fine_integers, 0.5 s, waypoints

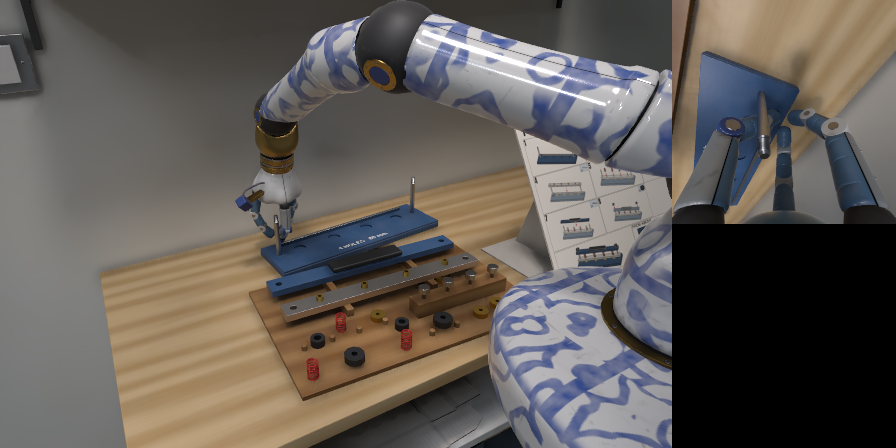R 685 216 51, 21 0 -98, 98 -3 21, 12, tips 0 -14 147, 12 7 147, -12 7 147. Base. Camera -134 492 488, 80 -40 -44, -46 -89 -4
68518,21611,5097,21442,20862,2288,1159,0,-1384,14686,1171,688,14656,-1206,704,14651,0,0,0

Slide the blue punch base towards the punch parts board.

68336,20937,5005,21469,20808,2254,1273,0,-1482,14689,1281,721,14629,-1333,766,14619,3,-11,3
